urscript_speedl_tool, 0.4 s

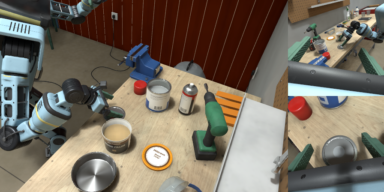R -87 703 702, 68 66 32, 41 2 -91, 110. L -184 438 1175, 22 7 -97, -90 40 -17, 110. Camera 1658, 4 67 74, 100 -5 0

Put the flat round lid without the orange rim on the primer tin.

speedl(in_tool([-0.066, -0.002, 0.049, 0.00, 0.00, 0.00]), a=5) # right
rq_move(0) # right
speedl(in_tool([0.000, 0.000, 0.000, 0.00, 0.00, 0.00]), a=5) # left
rq_move(0) # left
